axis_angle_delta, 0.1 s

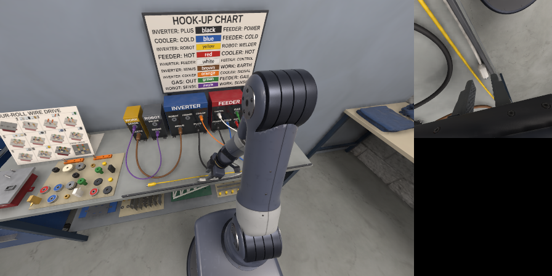R 348 89 69, 4 42 -90, -99 11 0, 29. Base. Head -8 48. Camera 19 143 718, 66 -9 -74, -14 -99 0

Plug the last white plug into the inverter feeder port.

position: 0.2 0.5 -0.2; rotation: -0.08 1.00 0.04 5.9
base: 0.0 0.0 0.0
